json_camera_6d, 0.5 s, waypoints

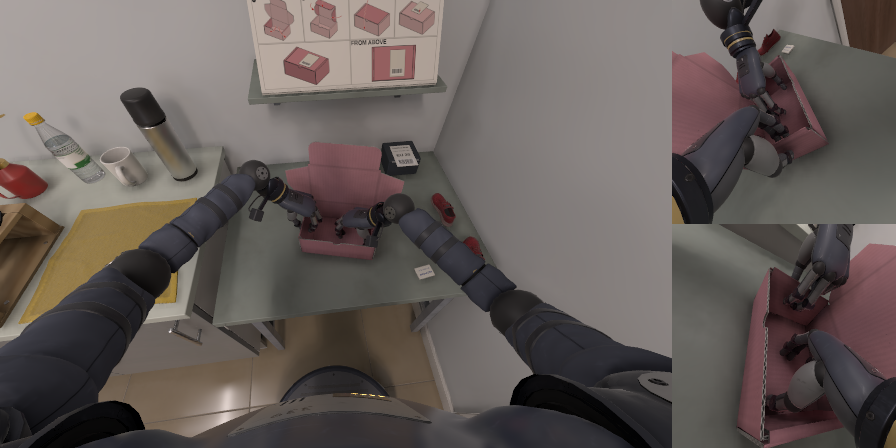R 49 46 779, -1 60 80, -86 -42 29, 65, tips 14 3 124, 23 83 125, 6 82 124, -10 41 65, -21 39 58. L -92 9 759, 1 57 82, -100 -2 3, 12, tips 15 -35 123, 23 -61 124, 5 -63 124, -10 -43 56, -22 -42 51. Base. Head -3 54. Camera 672, 0 -59 -81
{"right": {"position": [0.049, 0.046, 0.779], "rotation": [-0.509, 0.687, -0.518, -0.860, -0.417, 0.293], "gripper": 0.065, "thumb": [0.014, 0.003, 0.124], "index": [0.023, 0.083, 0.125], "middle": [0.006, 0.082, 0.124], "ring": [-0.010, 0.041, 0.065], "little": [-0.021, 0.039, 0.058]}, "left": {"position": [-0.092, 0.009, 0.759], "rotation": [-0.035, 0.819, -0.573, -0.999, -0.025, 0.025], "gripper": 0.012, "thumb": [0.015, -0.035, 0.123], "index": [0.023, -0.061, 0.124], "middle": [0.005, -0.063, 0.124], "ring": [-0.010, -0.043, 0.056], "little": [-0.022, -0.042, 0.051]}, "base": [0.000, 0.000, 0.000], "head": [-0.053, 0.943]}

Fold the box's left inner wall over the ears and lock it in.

{"right": {"position": [0.052, 0.061, 0.793], "rotation": [-0.507, 0.683, -0.525, -0.862, -0.408, 0.302], "gripper": 0.062, "thumb": [0.015, 0.008, 0.124], "index": [0.023, 0.085, 0.125], "middle": [0.006, 0.085, 0.125], "ring": [-0.010, 0.041, 0.064], "little": [-0.021, 0.039, 0.058]}, "left": {"position": [-0.097, 0.007, 0.760], "rotation": [-0.054, 0.808, -0.586, -0.999, -0.045, 0.029], "gripper": 0.000, "thumb": [0.019, -0.063, 0.110], "index": [0.021, -0.049, 0.119], "middle": [0.005, -0.049, 0.117], "ring": [-0.011, -0.043, 0.056], "little": [-0.021, -0.042, 0.051]}, "base": [0.000, 0.000, 0.000], "head": [-0.054, 0.943]}
